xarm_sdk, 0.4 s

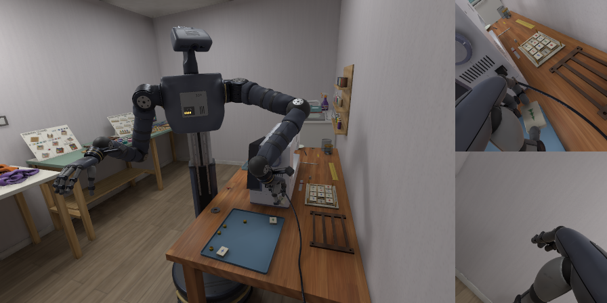R 449 -410 321, 52 -11 -85, 83 -17 53, 96, tips 15 -12 123, 21 106 124, 4 106 125, -13 107 122, -28 104 102. L 424 314 170, 6 15 -99, 78 -62 -4, 24, tips 16 -20 107, 16 -74 108, 7 -45 64, -10 -42 57, -22 -42 52. Base. Camera 1184 30 644, -95 10 -30, 13 99 -7
right.set_servo_cartesian([448.8, -409.8, 321.4, 148.1, 0.2, 78.1])
right.set_gripper_position(850)
right.move_thumb(15.0, -12.1, 123.0)
right.move_index(21.1, 105.7, 124.2)
right.move_middle(4.0, 106.4, 125.3)
right.move_ring(-12.5, 106.8, 121.6)
right.move_little(-28.2, 104.4, 102.2)
left.set_servo_cartesian([423.9, 313.7, 169.7, -177.5, -8.8, 51.0])
left.set_gripper_position(216)
left.move_thumb(16.3, -19.9, 106.8)
left.move_index(16.4, -73.5, 108.1)
left.move_middle(6.6, -45.0, 63.7)
left.move_ring(-9.8, -42.1, 56.7)
left.move_little(-21.9, -41.8, 51.6)
base.move(0.0, 0.0, 0.0)

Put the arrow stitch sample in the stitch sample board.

right.set_servo_cartesian([448.7, -410.0, 321.4, 148.1, 0.2, 78.1])
right.move_thumb(14.9, -12.0, 123.1)
right.move_index(21.1, 105.6, 124.3)
right.move_middle(3.9, 106.3, 125.3)
right.move_ring(-12.6, 106.7, 121.6)
right.move_little(-28.2, 104.3, 102.2)
left.set_servo_cartesian([406.8, 420.5, 215.5, -175.9, -9.2, 56.8])
left.set_gripper_position(83)
left.move_thumb(16.5, -28.8, 104.6)
left.move_index(17.4, -64.7, 105.4)
left.move_middle(6.5, -44.9, 62.3)
left.move_ring(-10.6, -42.9, 56.2)
left.move_little(-21.7, -41.8, 51.7)
